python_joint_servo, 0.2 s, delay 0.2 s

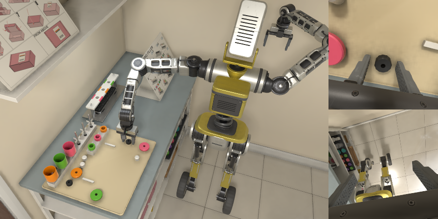R joints 145 40 -112 101 -48 98 -124, 366 -171 415, 0 0 -100, 0 -100 0, 110. L joints 106 103 99 88 -87 -66 -9, -289 477 23, 0 0 -100, -4 100 0, 50. Torso joints 426. Base. Camera -1166 -34 1250, 68 23 -70, 34 -94 2
right.servo_j([2.525, 0.693, -1.960, 1.767, -0.832, 1.707, -2.161])
right.gripper.move(0.110)
left.servo_j([1.858, 1.791, 1.719, 1.533, -1.519, -1.145, -0.161])
left.gripper.move(0.050)
torso.move(0.426)
base.move(0.000, 0.000, 0.000)

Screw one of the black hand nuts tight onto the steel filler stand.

left.gripper.move(0.000)
